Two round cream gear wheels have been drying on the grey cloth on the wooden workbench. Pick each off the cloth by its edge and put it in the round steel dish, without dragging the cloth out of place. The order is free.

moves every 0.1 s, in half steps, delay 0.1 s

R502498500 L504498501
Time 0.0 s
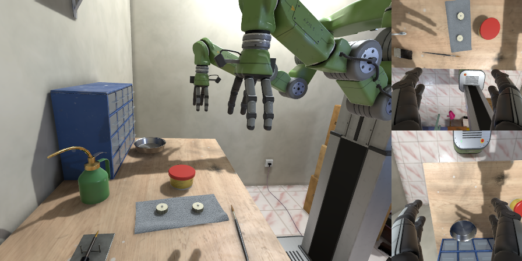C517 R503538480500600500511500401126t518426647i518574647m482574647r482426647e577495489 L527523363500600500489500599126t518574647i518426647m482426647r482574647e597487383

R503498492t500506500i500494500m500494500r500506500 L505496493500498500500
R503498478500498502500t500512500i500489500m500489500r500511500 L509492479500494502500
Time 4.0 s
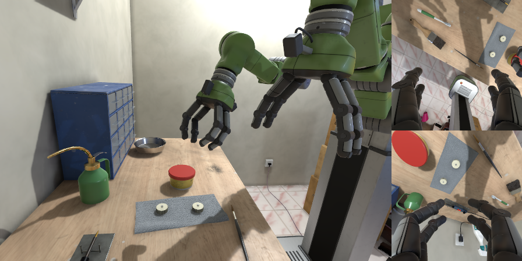C517 R499540361466588466571500429043t518470647i518529647m482529647r482471647e575494437 L540523326493600495444500583126t518574647i518426647m482426647r482574647e602492368

R503550505e498546500 L504550503e494552497
R503546505e498544500 L501546504e494548497
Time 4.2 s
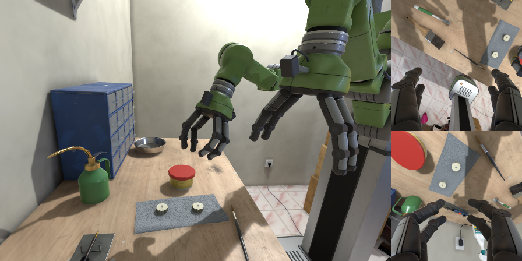C517 R499547361466588466571500429043t518470647i518529647m482529647r482471647e575500437 L540529326493600495444500583126t518574647i518426647m482426647r482574647e602499369

R503544505e498544500 L501544504e494546497
R505544505e498544500 L504544503e494548497
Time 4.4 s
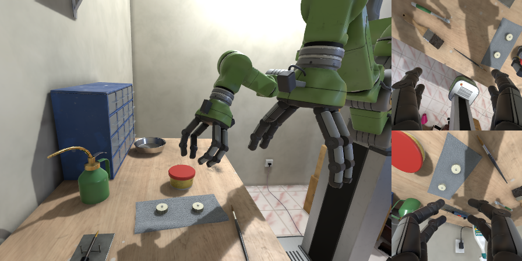C517 R499552361466588466571500429043t518470647i518529647m482529647r482471647e575505437 L540534326493600495444500583126t518574647i518426647m482426647r482574647e602504369

R503544505e498544500 L504544503e496548497
R504546503e498542498 L504544503e494548497
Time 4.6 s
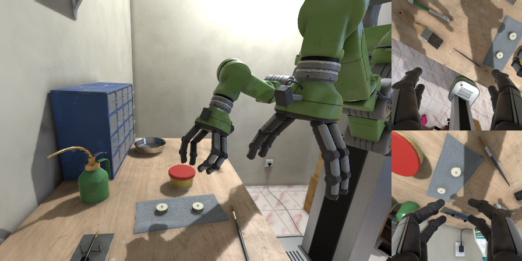C517 R499556361466588466571500429043t518470647i518529647m482529647r482471647e575510437 L540539326493600495444500583126t518574647i518426647m482426647r482574647e602509369

R504546503e498542500 L502546502e494548497
R503542505e500540500 L502542502e494546497
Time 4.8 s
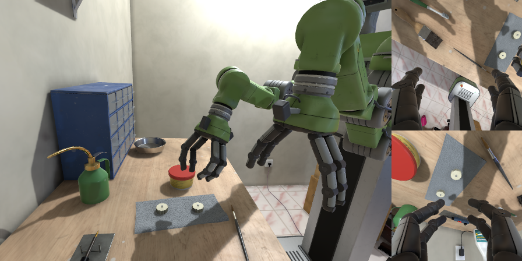C517 R499562361466588466571500429043t518470647i518529647m482529647r482471647e575515437 L540544326493600495444500583126t518574647i518426647m482426647r482574647e602514369

R503542505e500540500 L504542503e496544497
R503540505e498540500 L503540505e496542497
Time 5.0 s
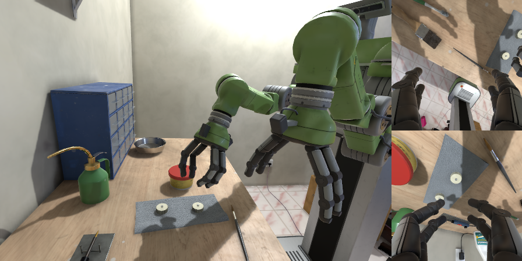C517 R499566361466588466571500429043t518470647i518529647m482529647r482471647e575520437 L540549326493600495444500583126t518574647i518426647m482426647r482574647e602519368

R503540505e498540500 L501540504e494542497
R503540505e498538500 L502538502e494542497
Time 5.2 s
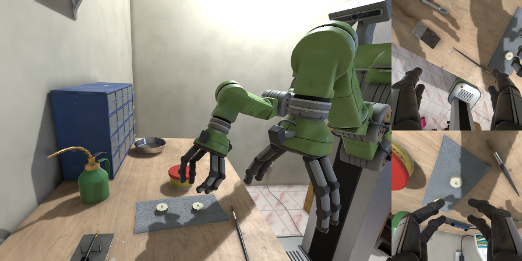C517 R499571361466588466571500429043t518470647i518529647m482529647r482471647e575524437 L540553326493600495444500583126t518574647i518426647m482426647r482574647e602523369

R504536503e498536500 L502536502e494540497
R504530503e498532498 L504530503e496534497
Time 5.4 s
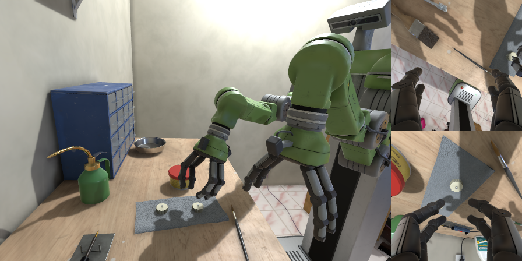C517 R499575361466588466571500429043t518470647i518529647m482529647r482471647e575529437 L540557326493600495444500583126t518574647i518426647m482426647r482574647e602527369

R504518503e498524498 L504520503e494526497
R503506505e498510498 Le495512495
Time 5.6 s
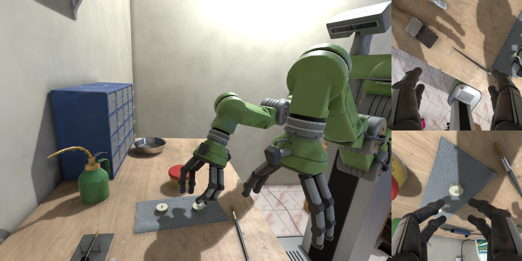C517 R499578361466588466571500429043t518470647i518529647m482529647r482471647e575533437 L540560326493600495444500583126t518574647i518426647m482426647r482574647e602531369

Re500498500
Re498494500 Le494500497
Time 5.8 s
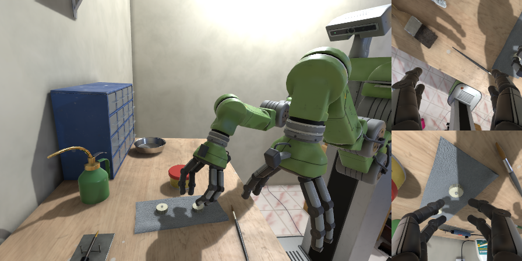C517 R499579361466588466571500429043t518470647i518529647m482529647r482471647e575535437 L540561326493600495444500583126t518574647i518426647m482426647r482574647e602533368

hold
hold
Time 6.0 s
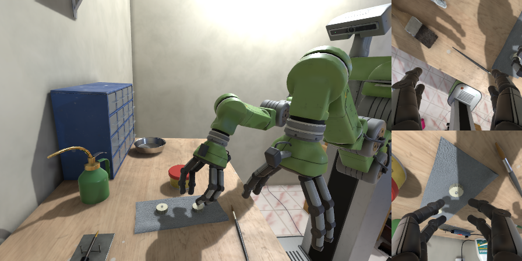C517 R499579361466588466571500429043t518470647i518529647m482529647r482471647e575534437 L540561326493600495444500583126t518574647i518426647m482426647r482574647e602532368

R504512503 L502500502
R504524503500500502500
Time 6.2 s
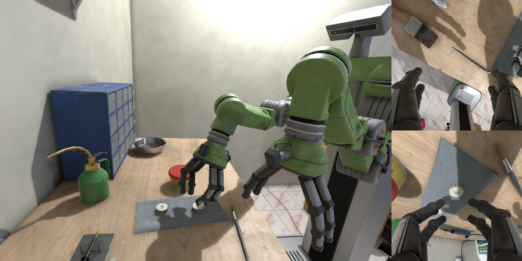C517 R499579361466588466571500429043t518470647i518529647m482529647r482471647e575534437 L540561326493600495444500583126t518574647i518426647m482426647r482574647e602532368

R503530505
R503528505
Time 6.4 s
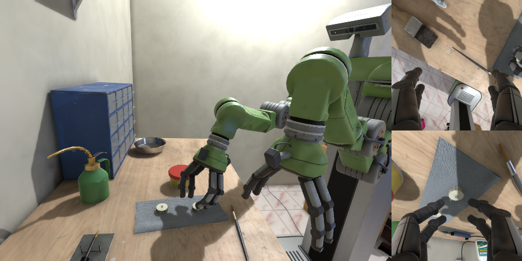C517 R499582361466587466571500429043t518470647i518529647m482529647r482471647e575536437 L540561326493600495444500583126t518574647i518426647m482426647r482574647e602533368

R501520504
R501514504
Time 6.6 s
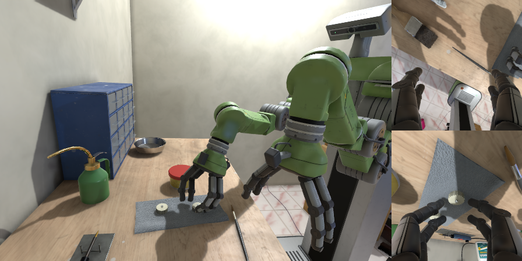C517 R499585361465587466571500429043t518470647i518529647m482529647r482471647e576538437 L540561326492600495444500583126t518574647i518426647m482426647r482574647e602533368

hold
hold
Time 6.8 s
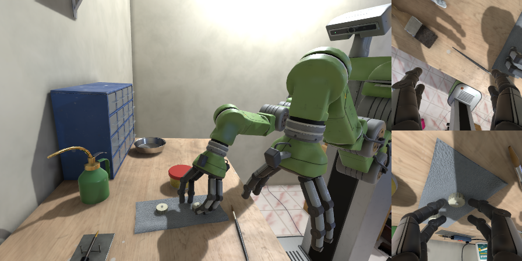C517 R499587361465587466571500429043t518470647i518529647m482529647r482471647e575539437 L540561326493600495444500583126t518574647i518426647m482426647r482574647e602533368

R504498503
hold
Rt500503500i500497500m500497500r500503500
Rt500508500i500492500m500492500r500509500
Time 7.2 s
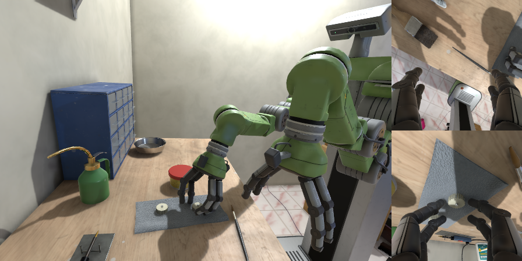C517 R499586361465587466571500429043t518470647i518529647m482529647r482471647e576539437 L540561326493600495444500583126t518574647i518426647m482426647r482574647e602533368

Rt500504500i500498500m500498500r500502500
Rt500505499i500493498m500493498r500507498
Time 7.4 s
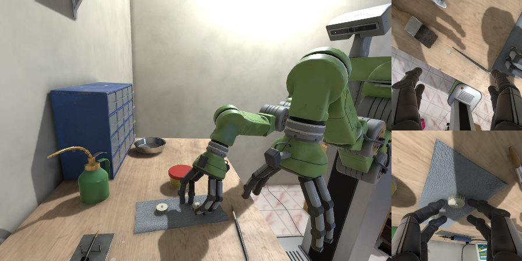C517 R499586361465587466571500429038t518473647i518527647m482527647r482473647e576539437 L540561326493600495444500583126t518574647i518426647m482426647r482574647e602533368

Rt500502500i500498500m500498500r500502500
Rt500505500i500496500m500496500r500505500
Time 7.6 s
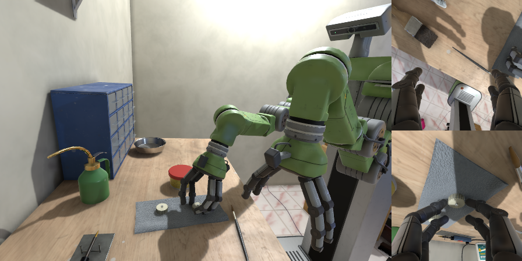C517 R499587361465587466571500429031t518476646i518523646m482523646r482477646e576539437 L540561326493600495444500583126t518574647i518426647m482426647r482574647e602533368

Rt500499500i500502501m500497501
Rt500501500i500499500m500499500r500501500
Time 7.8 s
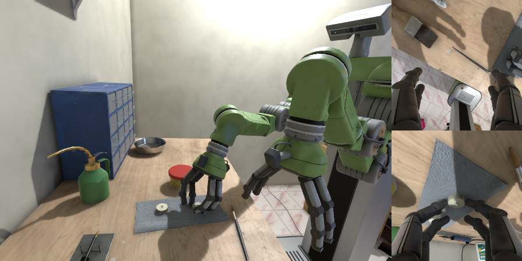C517 R499587361465587466571500429030t518477647i518523646m482522646r482478646e576539437 L540561326493600495444500583126t518574647i518426647m482426647r482574647e602533368

Rt500505499i500493499m500495499r500505499
Rt500508498i500490497m500493497r500508497
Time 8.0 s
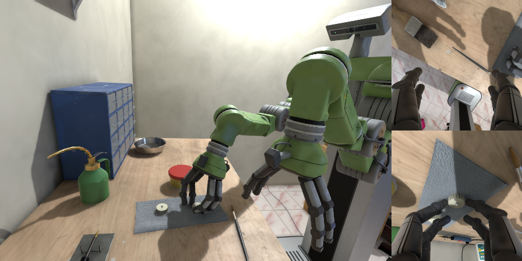C517 R499586361465587466571500429031t518477647i518524647m482520647r482480646e576539437 L540561326493600495444500583126t518574647i518426647m482426647r482574647e602533368

R503496505i500490497m500493498
R503490505t500507498i500490497m500495498
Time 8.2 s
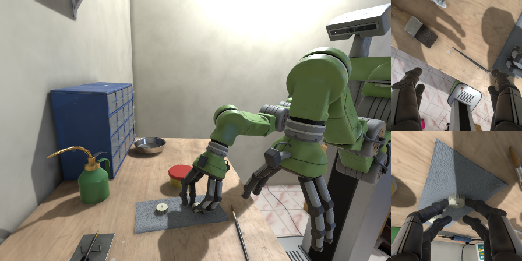C517 R499586361465587466571500429028t518479647i518522647m482517645r482483645e576539437 L540561326493600495444500583126t518574647i518426647m482426647r482574647e602533368

R503482505r500502500
R504470503m500499500
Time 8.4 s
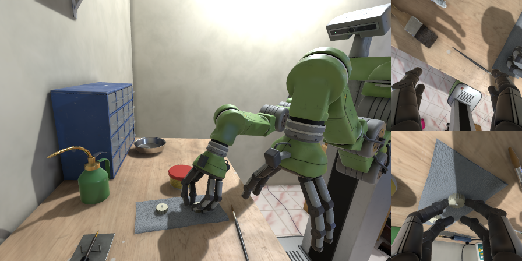C517 R499586361465587466571500429027t518479646i518522646m482514644r482487644e576539437 L540561326493600495444500583126t518574647i518426647m482426647r482574647e602533368

R504464503
R504462503
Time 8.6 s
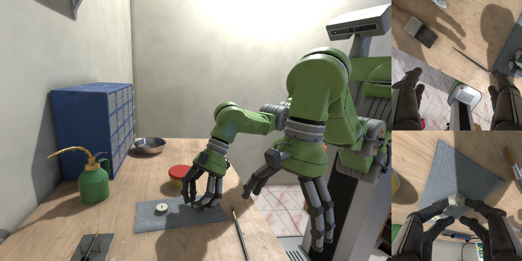C517 R499583361465587466571500429027t518479646i518522646m482513644r482488644e575538437 L540561326493600495444500583126t518574647i518426647m482426647r482574647e602533368

R503466505
R503476505
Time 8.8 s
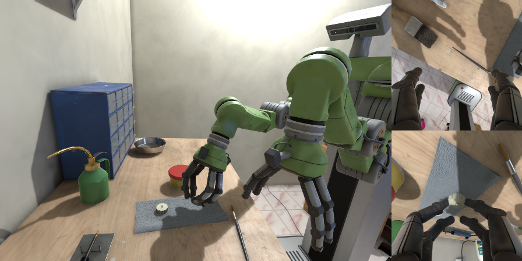C517 R499580361465587466571500429027t518479646i518522646m482513644r482488644e575536437 L540561326493600495444500583126t518574647i518426647m482426647r482574647e602533368

hold
hold
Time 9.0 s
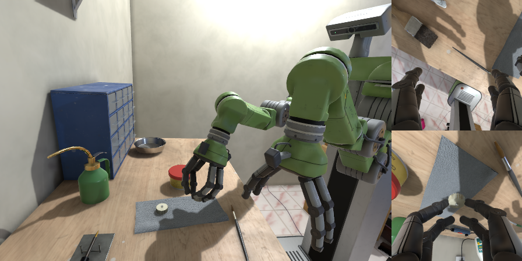C517 R499577361465587466571500429027t518479646i518522646m482513644r482488644e575534437 L540561326493600495444500583126t518574647i518426647m482426647r482574647e602533368

hold
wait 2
R505496505
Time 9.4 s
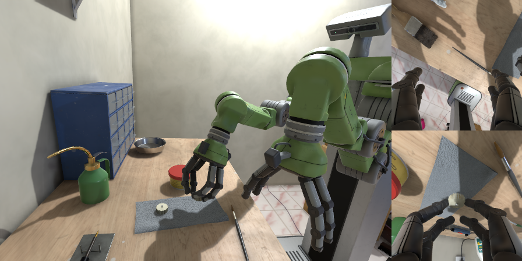C517 R499577361465587466571500429027t518479646i518522646m482513644r482488644e575534437 L540561326493600495444500583126t518574647i518426647m482426647r482574647e602533368

R505496507
hold
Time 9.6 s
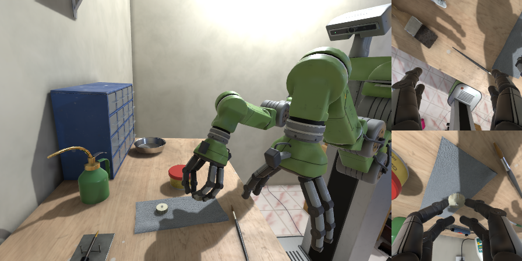C517 R500577361465587466571500429027t518479646i518522646m482513644r482488644e575534437 L540561326493600495444500583126t518574647i518426647m482426647r482574647e602533368

R503498505
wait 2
R503488505
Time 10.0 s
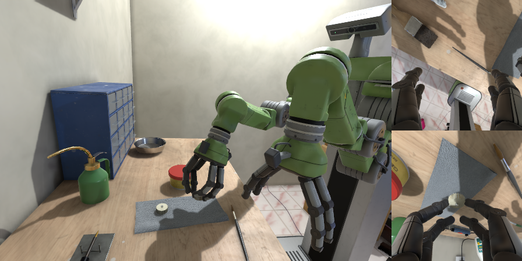C517 R500577362465587466571500429027t518479646i518522646m482513644r482488644e575535437 L540561326493600495444500583126t518574647i518426647m482426647r482574647e602533368

R501474506
R495466519500502500500
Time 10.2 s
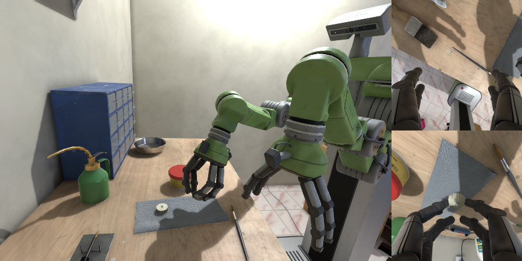C517 R500576362465587466571500429027t518479646i518522646m482513644r482488644e575535437 L540561326493600495444500583126t518574647i518426647m482426647r482574647e602533368

R486466538500504500500
R474474563500508498500
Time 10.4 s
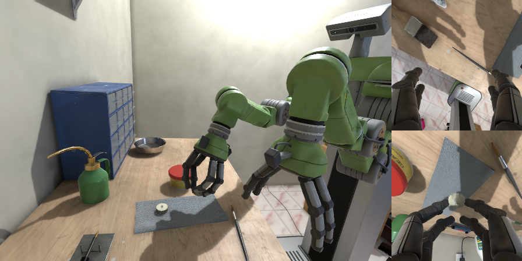C517 R499573363465587466570500429027t518479646i518522646m482513644r482488644e575533438 L540561326493600495444500583126t518574647i518426647m482426647r482574647e602533368

R463482581500512498500
R459492595500514498500
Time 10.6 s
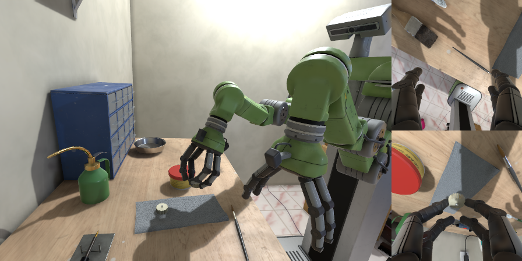C517 R496570368465587467569500427027t518479646i518522646m482513644r482488644e574534440 L540561326492600495444500583126t518574647i518426647m482426647r482574647e602533368

R457498597500516498500
R457500597500516498500
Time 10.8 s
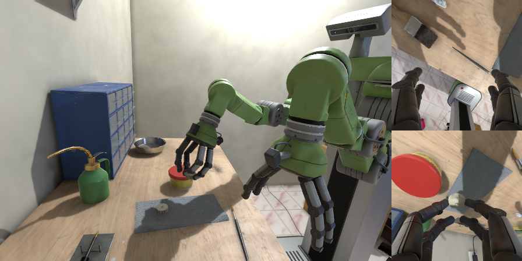C517 R492569378464588469565500424027t518479646i518522646m482513644r482488644e572537445 L540561326493600495444500583126t518574647i518426647m482426647r482574647e602533368

R457500595502518498500
R457502595502520500500
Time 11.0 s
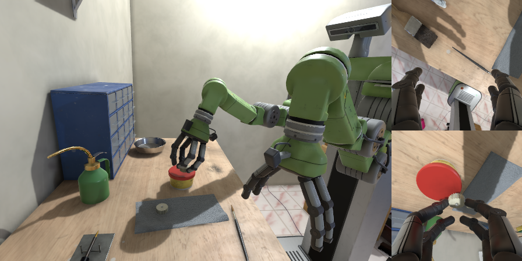C517 R487569388462588471560499420027t518479646i518522646m482513644r482488644e570539450 L540561326493600495444500583126t518574647i518426647m482426647r482574647e602533368

R457502597502520500500
R457504597500520498500
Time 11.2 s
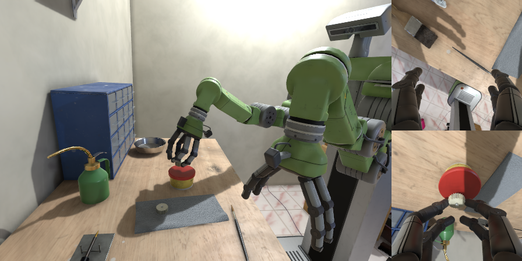C517 R482569398460588474554500416027t518479646i518522646m482513644r482488644e568540454 L540561326493600495444500583126t518574647i518426647m482426647r482574647e602533368

R455500596500520498500
R457502597502522498500
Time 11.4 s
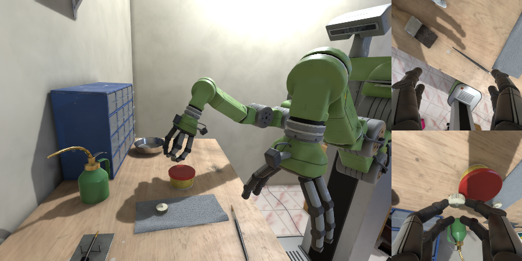C517 R477570408459588477548499412027t518479646i518522646m482513644r482488644e566541458 L540561326493600495444500583126t518574647i518426647m482426647r482574647e602533368

R457500597502522498500
R457500597500520498500
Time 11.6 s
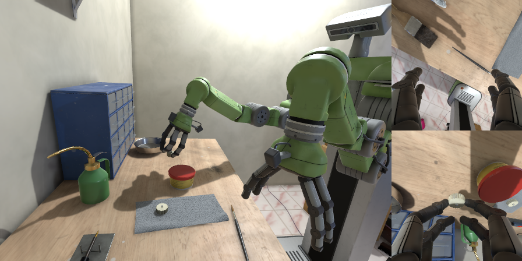C517 R472570418458589480541499409027t518479646i518522646m482513644r482488644e564541462 L540561326493600495444500583126t518574647i518426647m482426647r482574647e602533368

R457500597500518498500
R457502597502518498500
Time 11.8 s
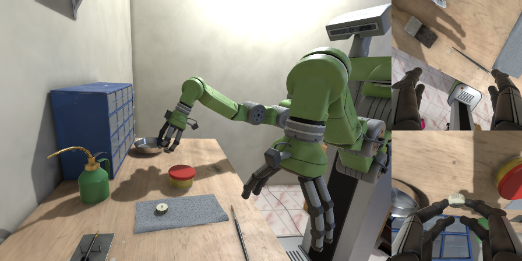C517 R466571430458589484533499406027t518479646i518522646m482513644r482488644e560540468 L540561326492600495444500583126t518574647i518426647m482426647r482574647e602533368

R457500597502518500500
R457502597502516500500
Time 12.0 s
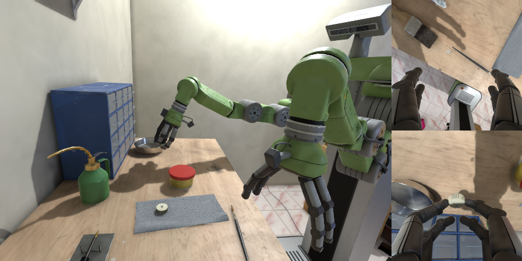C517 R462571438458590487529499404027t518479646i518522646m482513644r482488644e559538470 L540561326492600495444500583126t518574647i518426647m482426647r482574647e602533368

R457502595500514500500
R462500587500512500500
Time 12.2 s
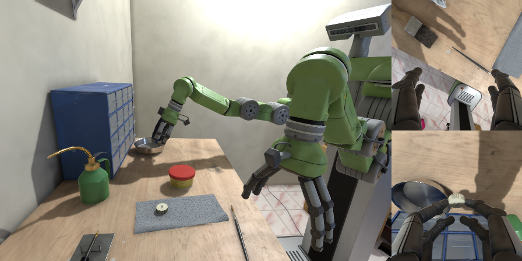C517 R456571451457590491522500402027t518479646i518522646m482513644r482488644e555535476 L540561326492600495444500583126t518574647i518426647m482426647r482574647e602533368

R470500578500510500500
R477498559
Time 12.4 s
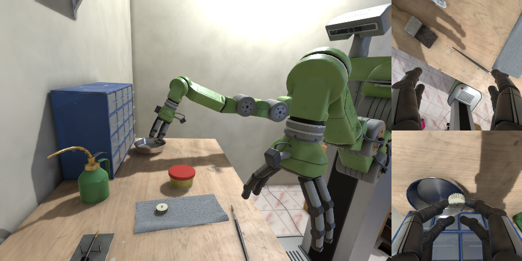C517 R453572457457590492518500402027t518479646i518522646m482513644r482488644e553533478 L540561326492600495444500583126t518574647i518426647m482426647r482574647e602533368

R486498540
R495498521500502502500
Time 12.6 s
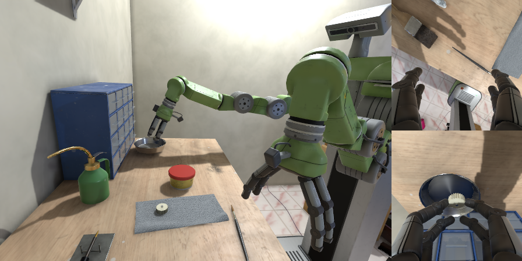C517 R450572464457590493516500401027t518479646i518522646m482513644r482488644e552530481 L540561326492600495444500583126t518574647i518426647m482426647r482574647e602533368

R500500510
hold
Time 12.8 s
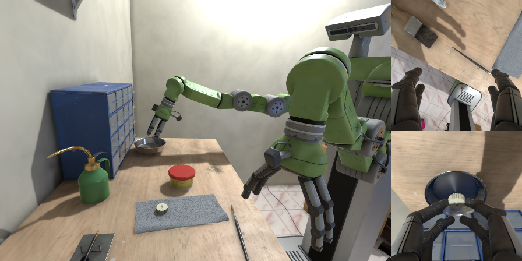C517 R448572466457590493516499401027t518479646i518522646m482513644r482488644e551529483 L540561326492600495444500583126t518574647i518426647m482426647r482574647e602533368

hold
hold
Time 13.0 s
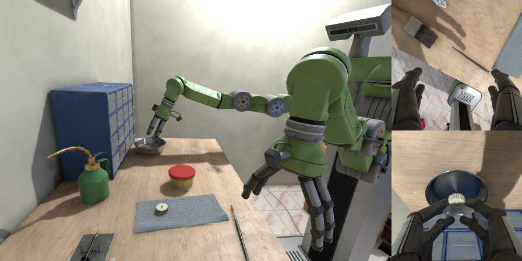C517 R448572466457590493515500401027t518479646i518522646m482513644r482488644e551529483 L540561326493600495444500583126t518574647i518426647m482426647r482574647e602533368

hold
hold
R506498501
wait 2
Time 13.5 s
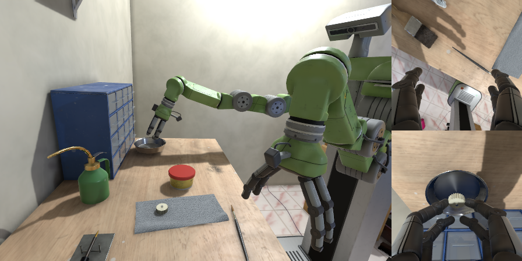C517 R448572466456590493515500401027t518479646i518522646m482513644r482488644e551530483 L540561326493600495444500583126t518574647i518426647m482426647r482574647e602533368

hold
R504510503
R502524500502500498500
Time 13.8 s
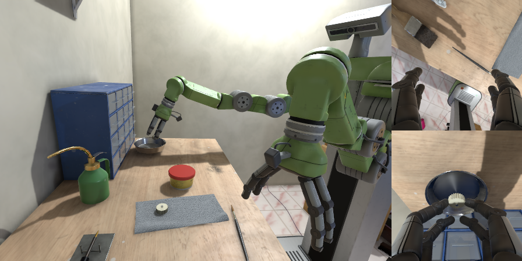C517 R448572466456590493515500401027t518479646i518522646m482513644r482488644e551530483 L540561326493600495444500583126t518574647i518426647m482426647r482574647e602533368

R502536500
R502538500
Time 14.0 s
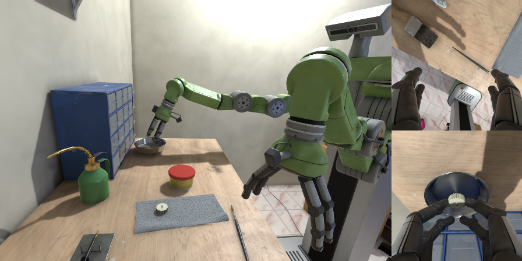C517 R448574466457590494515500401027t518479646i518522646m482513644r482488644e551530482 L540561326493600495444500583126t518574647i518426647m482426647r482574647e602533368

R506538503
R506530503
